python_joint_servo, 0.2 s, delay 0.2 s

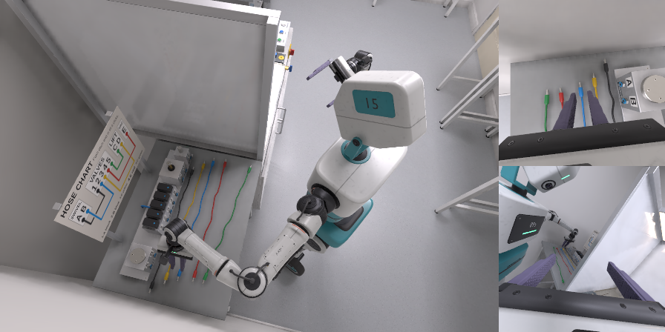R joints 29 31 25 123 -58 92 -43, 341 -171 353, 11 99 -7, 92 -8 39, 128. L joints 61 96 -65 90 -108 92 116, 303 691 75, -13 34 -93, 85 52 7, 28. Torso joints 391. Base. Camera 8 609 1243, 30 -33 -89, -72 -69 1
right.servo_j([0.506, 0.548, 0.434, 2.149, -1.018, 1.612, -0.759])
right.gripper.move(0.128)
left.servo_j([1.069, 1.682, -1.126, 1.563, -1.877, 1.609, 2.028])
left.gripper.move(0.028)
torso.move(0.391)
base.move(0.000, 0.000, 0.000)

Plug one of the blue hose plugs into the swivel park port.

left.servo_j([0.998, 1.680, -1.207, 1.525, -1.867, 1.458, 2.049])
